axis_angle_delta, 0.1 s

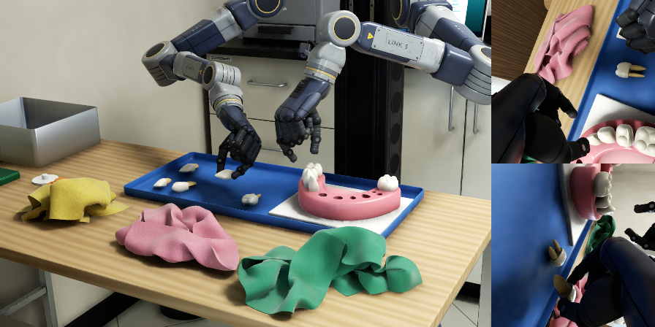R 531 -5 63, 75 0 -67, -6 100 -6, 10, tips 15 28 124, 15 62 125, 6 44 70, -10 40 62, -21 40 56. L 524 167 131, -8 17 -98, -84 52 16, 17, tips 15 -24 124, 15 -69 125, 6 -44 67, -10 -42 59, -22 -39 54. Base. Camera 1629 818 560, -77 -55 -33, -57 82 -4

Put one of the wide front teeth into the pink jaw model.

right position: -1.0 0.3 2.4; rotation: -0.74 -0.65 0.19 8.3; gripper: 0.0; thumb: 0.1 1.1 -0.3; index: 0.2 -1.0 -0.3; middle: 0.0 0.0 -0.3; ring: 0.0 0.0 -0.2; little: 0.0 0.0 -0.1
left position: 0.2 -2.7 2.2; rotation: -0.24 0.90 0.36 9.8; gripper: 1.7; thumb: 0.0 0.0 0.0; index: 0.0 -0.1 0.0; middle: 0.0 0.0 0.4; ring: 0.0 0.1 0.4; little: 0.0 0.0 0.3
base: 0.0 0.0 0.0
